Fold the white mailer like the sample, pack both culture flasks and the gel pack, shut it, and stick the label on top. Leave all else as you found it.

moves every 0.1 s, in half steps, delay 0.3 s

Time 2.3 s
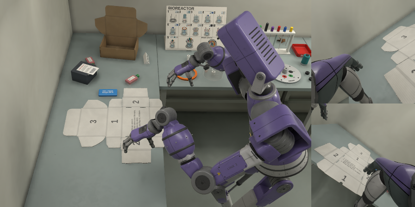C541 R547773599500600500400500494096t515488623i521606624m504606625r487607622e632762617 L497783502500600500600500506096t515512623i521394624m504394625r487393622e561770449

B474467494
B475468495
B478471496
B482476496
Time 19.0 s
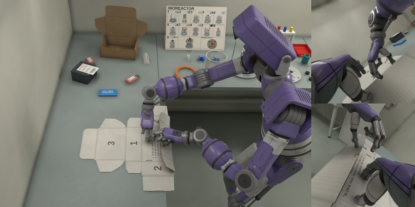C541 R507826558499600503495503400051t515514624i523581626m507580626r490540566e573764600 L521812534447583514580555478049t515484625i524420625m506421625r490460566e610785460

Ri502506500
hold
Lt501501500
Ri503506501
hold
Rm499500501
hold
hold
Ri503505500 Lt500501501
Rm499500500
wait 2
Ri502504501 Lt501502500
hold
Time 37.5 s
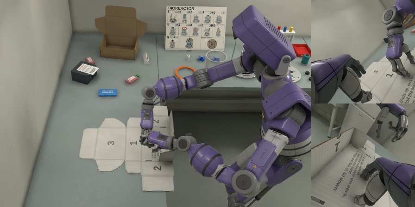C541 R506826558499600503495503400050t515514624i524579626m506579626r490540566e573764600 L505800513457589516579545459050t515485624i524420625m506421625r490460566e597765442

Ri501504501 L442560463
Rm500500501 L458558476
L477552490
Ri501505501 L488544497
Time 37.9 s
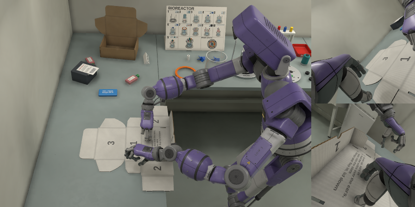C541 R506826558499600503495503400050t515514624i524579625m506579625r490540566e573764600 L489811501457590506583542463050t515485624i524420625m506421625r490460566e591765449

Rm501500500 L494528501
hold
hold
Rm500499500 Lt500501500
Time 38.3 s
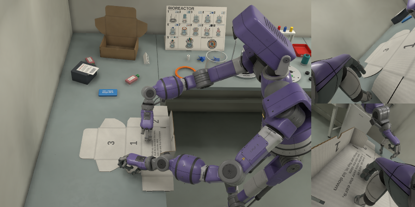C541 R506826558499600503495503400050t515514624i524579625m506579625r490540566e573764600 L483822497457590506583542463050t515485624i524420625m506421625r490460566e587766455

hold
L499502506
L497502512
Ri501504500 L498502516
L498502516
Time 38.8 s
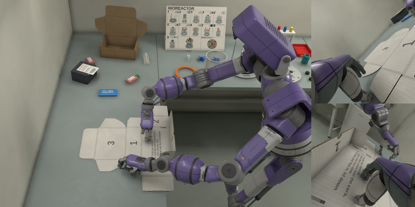C541 R506826558499600503495503400050t515514624i524580625m507580625r490540566e573764600 L483823497456590505583542464049t515485624i524420625m506421625r490460566e587767456

L497494514
Ri501503501 L497486514e496494498
L497476514e495490492
Rm499500501 L497470516t506498500e495490492
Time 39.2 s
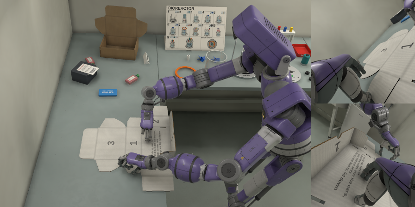C541 R506826558499600503495503400050t515514624i524580625m507579625r490540566e573764600 L483823500457590505583542463051t513486624i524420625m506421625r490460566e587768457

L498466520
Ri502504502 L496464526t509496501
L497464534t510495501
Rm500501501 L497470534t512495501
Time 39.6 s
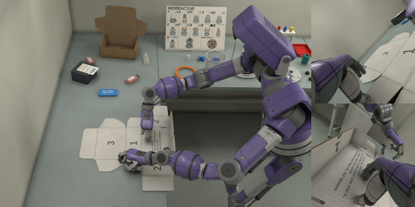C541 R507826558499600503495503400050t515514624i523579625m506579625r490540566e573764600 L483818502456590505583542463053t509489624i524420625m506421625r490460566e586766456

Rm500501501 L498496502t513494500
L499528464t514494500
L500554452t513494500
L497558464
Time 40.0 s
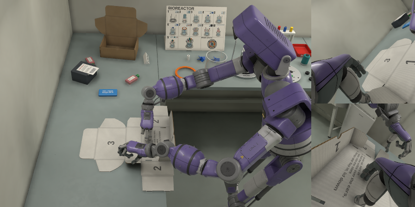C541 R506826558499600503495503400050t515514624i523579626m506579625r490540566e573764600 L482810507456590505583542463053t509488624i524420625m506421625r490460566e585764456

L497546494
L498528520t503498500
Rm501501500 L497502534t503498500
Ri502504500 L496478545t505498500
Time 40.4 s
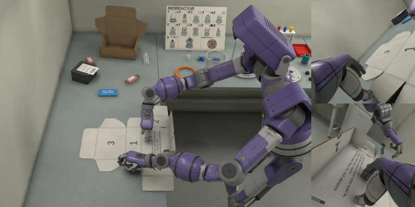C541 R506826558499600503495503400050t515514624i524579626m506579626r490540566e573764600 L483820498457590505583542463048t521484624i524420625m506421625r490460566e587765454

L496460549t509496500
L497454553t512495500
Ri501508501m500504501 L497460558t515494500
Ri501511502 L498472564t516495500e486502527
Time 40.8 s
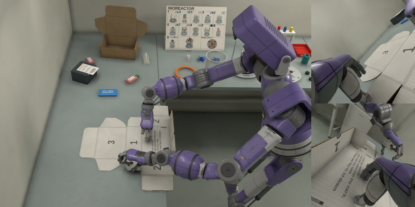C541 R507826558500600503495503400048t515514624i524576625m507577625r490540566e573764600 L482818503457590504583542463052t510487624i524420625m506421625r490460566e586767457

Ri501512502m500506502 L499490572t518494500e487508537
Ri501513502m500507502 L497508579t522493500e489518549
Ri501514502 L497532577t525492500e493526559
Ri501515502m500507502 L494556569t528492501
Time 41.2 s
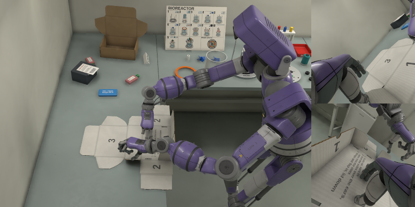C541 R507826558499600504495504400046t515514624i524574624m506577624r490540566e573764600 L482809513456590504583542463052t505488623i524420625m506421625r490460566e584766459

Ri501515501 L488572547t520501501
Ri501516501 L491554529t508510502
L496534522t504507501
Ri500517501m500506502 L497530514t500507501
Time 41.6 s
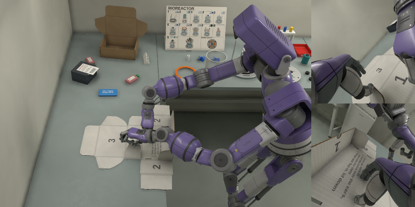C541 R507826559500600503495503400048t515514624i524576625m507579625r490540566e573764600 L482813528458591504583541463040t529476622i524420625m506421625r490460566e581768469

Ri501518500 L495520507t496506501
Lt493506501
Ri500518500 Lt492504500
Ri500519500 Lt491504500
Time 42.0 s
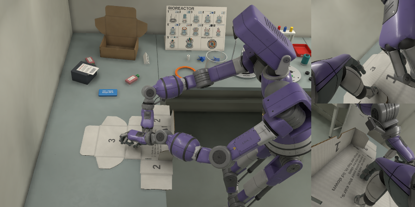C541 R507826559500600503495503400048t515514624i524576626m506579625r490540566e573764600 L482820532457590505583542463048t534484624i524420625m506421625r490460566e582771477

Rm499505502 L498502500t492503500
Ri500519500 L499488512498512496500t491502500
R504532500i500520499 L500472522493524491500t490500500
R502510502506504499500 L507458515491530487500t491499500
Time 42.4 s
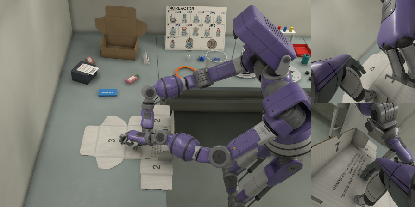C541 R507826559499600504496503400049t515514624i524577625m506580625r490540566e573764600 L482820532457590506583542464052t524488624i524420625m506421625r490460566e582772478

R501486506506508499500i501519499 L521456506490532483500t494498500
R495472514502516504500i500501500m500503501 L534464499490532483500t500498500
R490470523497524508500i500487501m501499499 L546476498488532483500t503498500
R489482529493530509500i500485501m501496499 L554498501488530483500t504499500
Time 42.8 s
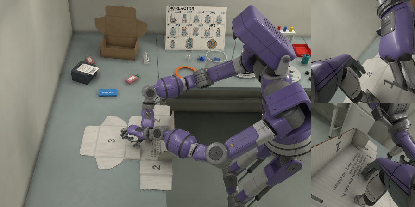C541 R507825559500600504494504400059t515514624i524594625m506582626r490540566e574765601 L484814535464593507578535448052t512488624i524420625m506421625r490460566e577764473

R485486530491532511500i500489500m500496499 L555512505490530483500
R483486530489532511500 L553520507490530483500
R485486532489532511500 L553522507488530483500e491478495
R485486530489532511500 L557522507488530483500
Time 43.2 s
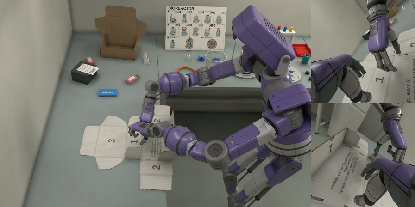C541 R505820564495600502476500403053t515514624i524582626m506581626r490540566e578767608 L494810536476597506567521429050t514486624i524420625m506421625r490460566e573753464

R485488530489530511500 L555522507490530483500
R485490530491530511500 L551524507490530483500
R485492530491530511500 L545530508491528485500
R483492534491530511500e528508521 L535542505491526487500
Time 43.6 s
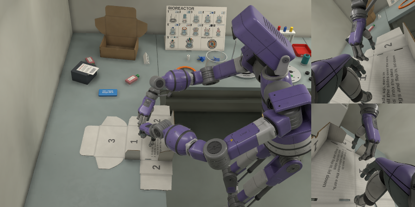C541 R501816570486599496455490412051t515514624i524580625m506580626r490540566e585771615 L506814537489599502552508415050t515486624i524420625m506421625r490460566e571748462

R481496536489532513500 L522554502491522489500
R475500538489532513500 L510550501495514492500
R474506543489534513500 L504538500
R470506547489534513500 L500530498
